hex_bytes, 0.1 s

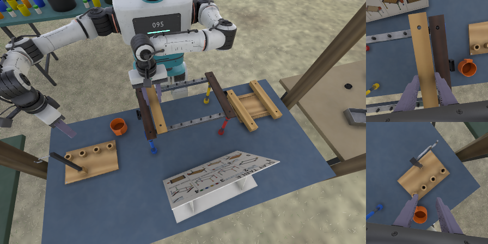R -433 601 307, 0 100 1, -84 -1 54, 46. L -112 596 453, 0 100 0, -95 0 -30, 40. Base. Camera 854, 2 86 50, 100 -3 0

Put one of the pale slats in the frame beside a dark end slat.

800800800800800800A347FF80285B800800800BC1800800800
